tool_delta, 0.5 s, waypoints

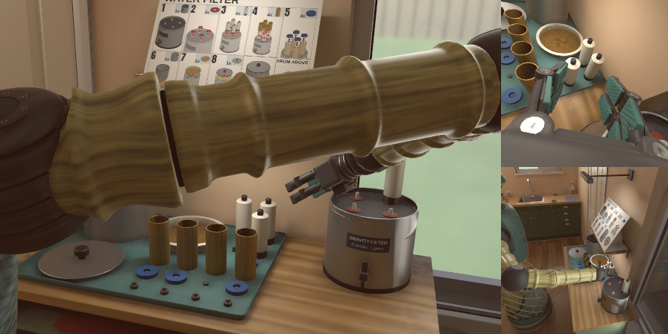R 143 412 1165, -52 59 61, 76 0 65, 60. Base. Camera 631, 1 30 96, 100 -3 0

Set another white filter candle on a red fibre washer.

R481472611504488497503 B500500500
